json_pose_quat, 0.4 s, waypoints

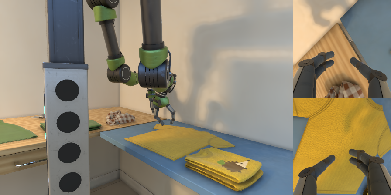R 402 128 882, 25 -18 -95, 68 -67 30, 34, tips 0 -26 145, 12 25 147, -12 25 147. L 516 472 888, 28 33 -90, -43 -80 -42, 39, tips 0 28 145, 12 -28 147, -12 -28 147. Base. Camera -178 -701 1133, 48 87 -12, 88 -48 2
{"right": {"position": [0.402, 0.128, 0.882], "rotation": [0.133, 0.911, 0.383, 0.080], "gripper": 0.034, "thumb": [0.000, -0.026, 0.145], "index": [0.012, 0.025, 0.147], "middle": [-0.012, 0.025, 0.147]}, "left": {"position": [0.516, 0.472, 0.888], "rotation": [0.198, -0.944, 0.246, -0.096], "gripper": 0.039, "thumb": [0.000, 0.028, 0.145], "index": [0.012, -0.028, 0.147], "middle": [-0.012, -0.028, 0.147]}, "base": [0.000, 0.000, 0.000]}

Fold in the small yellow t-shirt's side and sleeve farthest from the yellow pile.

{"right": {"position": [0.283, 0.152, 0.870], "rotation": [0.063, 0.973, 0.218, 0.052], "index": [0.012, 0.026, 0.147], "middle": [-0.012, 0.026, 0.147]}, "left": {"position": [0.497, 0.372, 0.868], "rotation": [0.093, -0.994, 0.004, -0.064], "gripper": 0.040, "thumb": [0.000, 0.029, 0.145]}}
